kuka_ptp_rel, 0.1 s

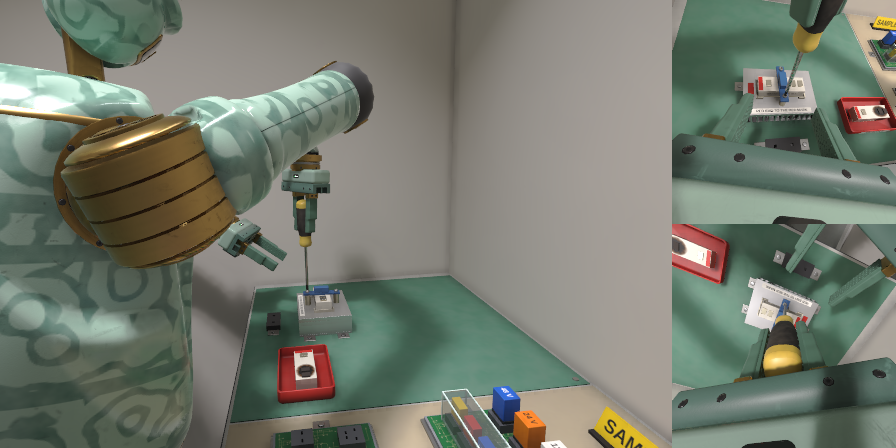R joints 120 -12 -107 61 -90 101 -145, 482 108 220, -7 0 -100, -1 100 0, 29. L joints 53 74 -62 138 58 -39 -145, 441 164 142, 55 -62 -56, -75 -67 0, 70. Torso joints 280. Base. Camera -21 -577 388, 64 74 -19, 75 -66 -3

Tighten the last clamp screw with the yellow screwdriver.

R: PTP_REL {A1 0.01, A2 0.47, A3 0.36, A4 0.81, A5 -0.07, A6 -0.72, A7 13.09}
R: GRIP(0.3)
L: PTP_REL {A1 -0.01, A2 0.00, A3 0.02, A4 0.08, A5 -0.06, A6 -0.07, A7 0.10}
